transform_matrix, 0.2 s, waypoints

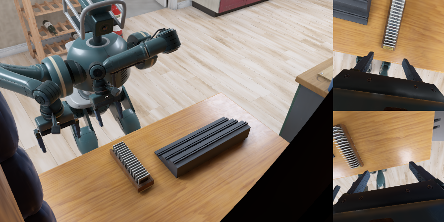R 394 -326 1005, 0 0 -100, 0 -100 0, 110. L 317 -103 937, 35 1 -94, 1 -100 -1, 80. Base. Camera 1162 -457 1772, -60 45 -66, 58 82 3
right matrix: 1.000 0.000 0.000 0.394 0.000 -1.000 0.000 -0.326 0.000 0.000 -1.000 1.005; gripper: 0.110
left matrix: 0.938 0.006 0.348 0.317 0.003 -1.000 0.010 -0.103 0.348 -0.008 -0.937 0.937; gripper: 0.080
base: 0.000 0.000 0.000

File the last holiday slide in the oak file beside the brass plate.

done
